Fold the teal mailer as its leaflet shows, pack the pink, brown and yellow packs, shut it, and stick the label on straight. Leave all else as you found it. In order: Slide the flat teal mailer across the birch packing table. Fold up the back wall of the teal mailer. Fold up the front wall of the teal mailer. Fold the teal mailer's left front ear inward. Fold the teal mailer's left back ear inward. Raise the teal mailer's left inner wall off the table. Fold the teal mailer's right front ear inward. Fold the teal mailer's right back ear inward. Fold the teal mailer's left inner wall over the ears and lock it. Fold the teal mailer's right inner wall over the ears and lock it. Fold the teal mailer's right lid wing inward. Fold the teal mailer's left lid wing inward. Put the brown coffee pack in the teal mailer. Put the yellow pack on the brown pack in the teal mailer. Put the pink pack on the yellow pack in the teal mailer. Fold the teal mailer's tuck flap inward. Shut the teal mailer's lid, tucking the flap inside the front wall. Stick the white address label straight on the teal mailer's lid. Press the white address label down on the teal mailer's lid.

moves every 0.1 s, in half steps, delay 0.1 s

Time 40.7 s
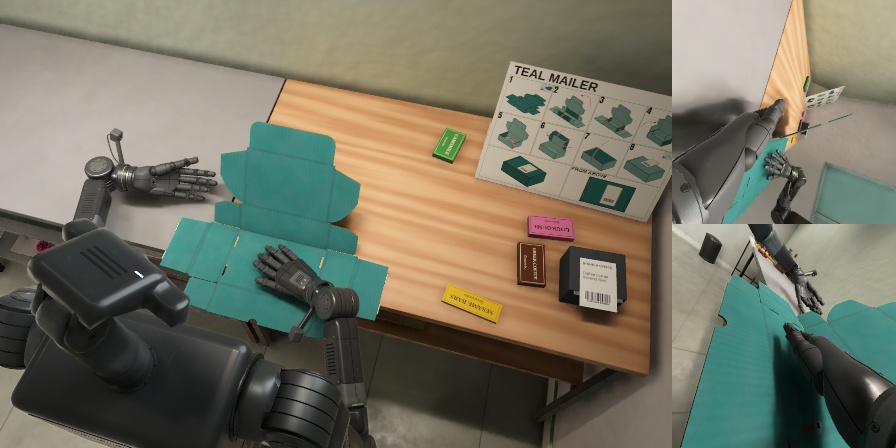C562 R461804373479595523427469561023t555604574i527640601m505643612r483644597l460623585e500779274 L401769426577459452438437454014t556396574i525365606m504369619r490398624l460377585e352762361

R501450536488474479500i499503497m499509491 L480468458531518504500
R501454540486470478500m499509491e521482616 L484468453533520504500
R501458540486470478500m500505495 L484468453533520504500e463492485
R499460539486470478500 L484468453533518504500e452486484
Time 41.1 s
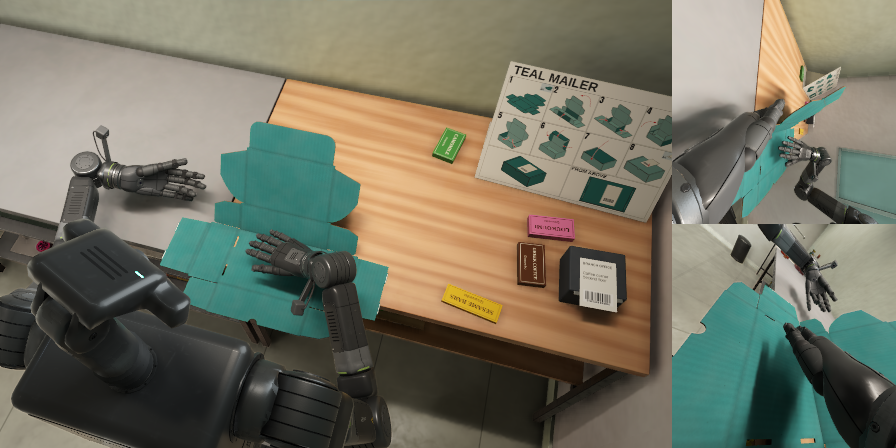C562 R461795379488598513415483550028t555604574i527643597m504651604r482645598l460623585e506777293 L396764418572472437434445449014t556396574i525365606m504369619r490398624l460377585e347762358

R498466537486472478500 L486472454530518503500e449484485
R500476524491480485500 L491480467521512503500
hold
L502496496
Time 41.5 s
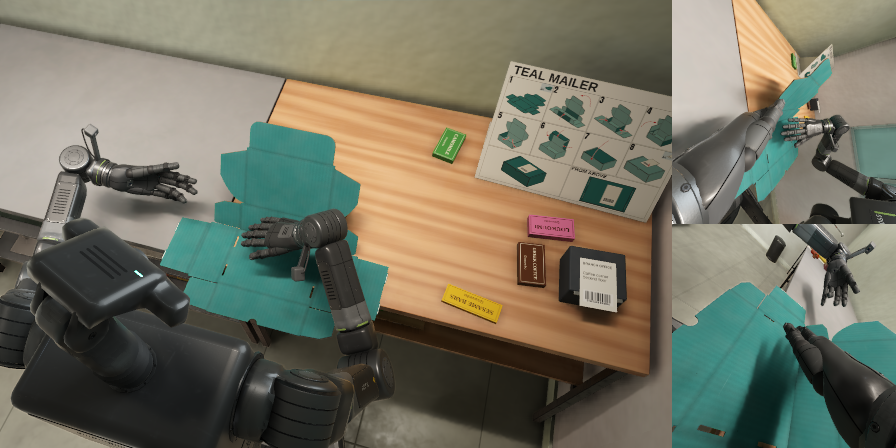C562 R461789386500600503406499534030t555604574i527644596m504653602r482645598l460623585e507772312 L393760410565487425429454446014t556396574i525365606m504369619r490398624l460377585e339760355

hold
hold
hold
hold
R502500496 L502496496
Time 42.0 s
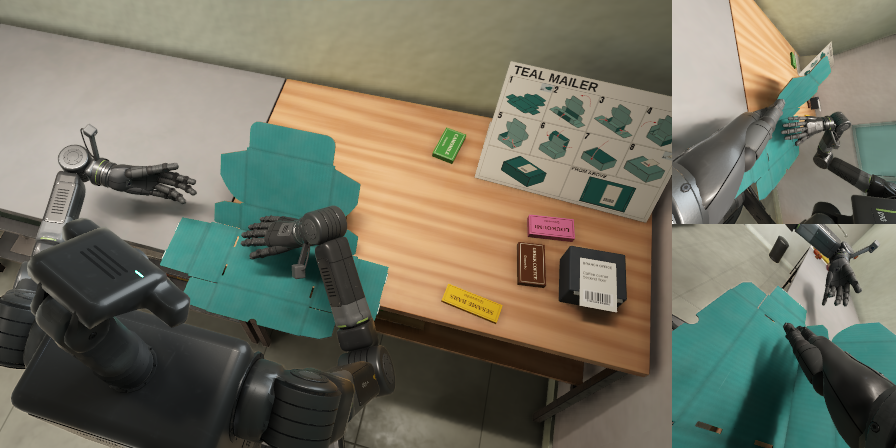C562 R461789386501600503406499534030t555604574i527644596m504653602r482645598l460623585e507771313 L393760409565488425429454446014t556396574i525365606m504369619r490398624l460377585e339759355

L502496496
R502498496
hold
hold
hold
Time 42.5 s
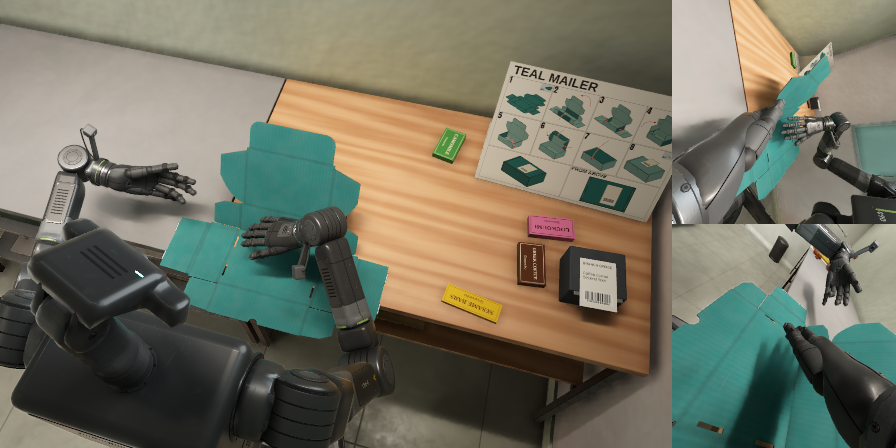C562 R461789386500600503406499534030t555604574i527644596m504653602r482645598l460623585e507772313 L393759409565488425429454446014t556396574i525365606m504369619r490398624l460377585e338760355

Rt503498501i500498502
Rt518481512i499490511m500493506r500491508l500499501
Rt522453530i498478520m501483514r502455523l502481513
Rt501425544i498469523m502468520r505411506l511439515
Rt458410540i498477515m502462516r507410466l517421485
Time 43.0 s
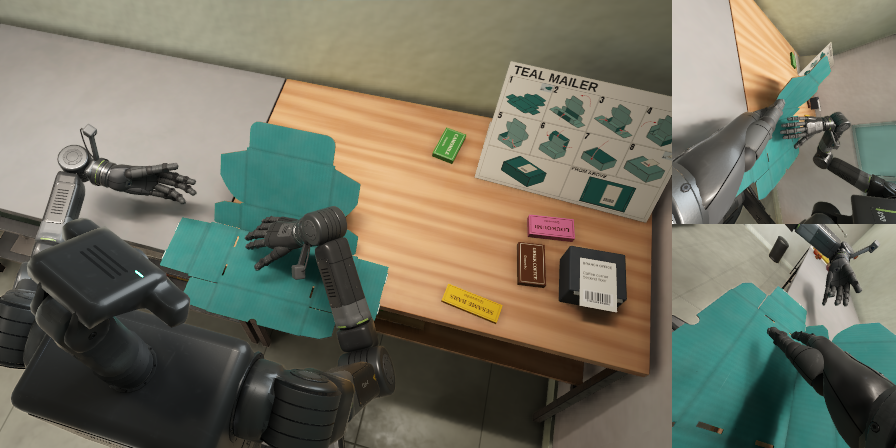C562 R461789386500600503406499534045t576576593i525629611m505641613r484616617l462612595e507772313 L393759409565488425429454446014t556396574i525365606m504369619r490398624l460377585e338760355

Rt442427522i499483509m501471509r506443450l514441462
Rt458458505l511476461
Rt482480497i500496502l505498482
Rt490492498r500500494
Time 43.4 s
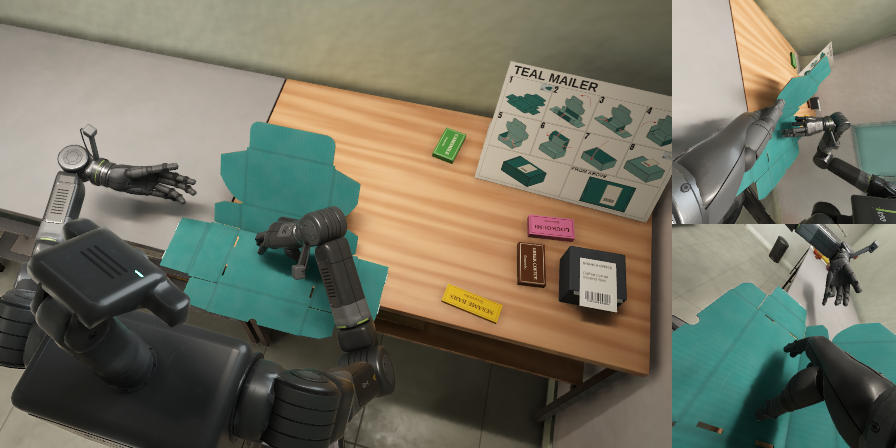C562 R461789386500600503406499534096t523493625i524607624m506607625r490540571l478539563e507772313 L393759409565488425429454446014t556396574i525365606m504369619r490398624l460377585e338760355

Rr500500495l501500498 Li502491490m500482487r493458474
Lr493462479
Lm500485489r494472481
Li501499498m500493493r498492492
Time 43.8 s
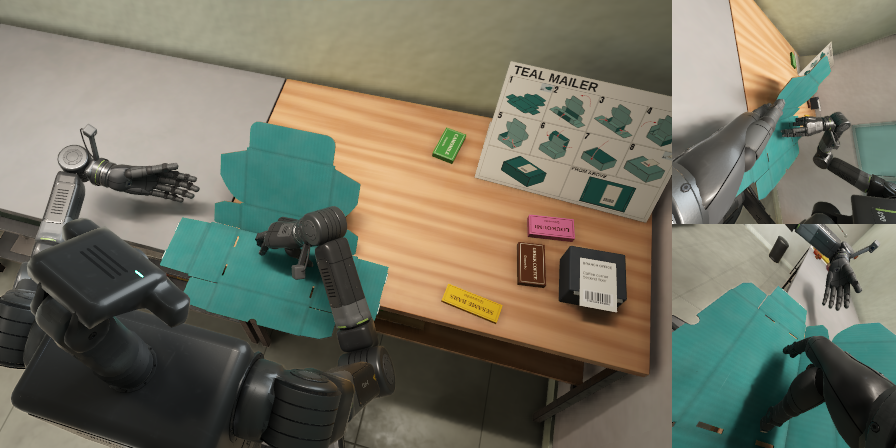C562 R461789386500600503406499534096t515487623i524604625m506607625r490540566l479539560e507772313 L393759409565488425429454446026t556396574i526357598m504353608r484361604l460377585e338760355

Lm500495495r499495494
hold
Lm500498498
hold
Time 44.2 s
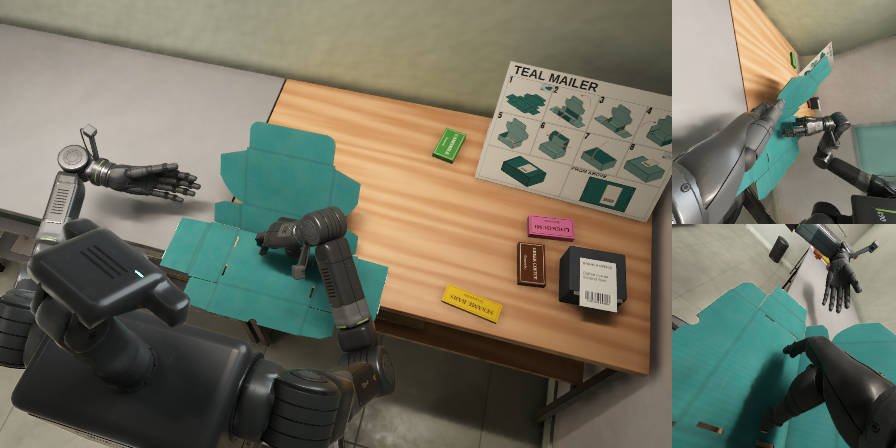C562 R461789386500600503406499534096t515487623i524604625m506607625r490540566l479539560e507772313 L393759409565488425429454446029t556396574i527357597m504347602r482355597l460377585e338760355

hold
Rt500504501i500499500m500499500 L512510459511502501500
Rt500508502i500497501m500496500r500501499l500500498 L524522421520504500500
Rt500503501i501500500m500499500r500501500l500500499 L530530393524504500500
Rt500499500i500503499m500498500l500500501 L531528391527504499500
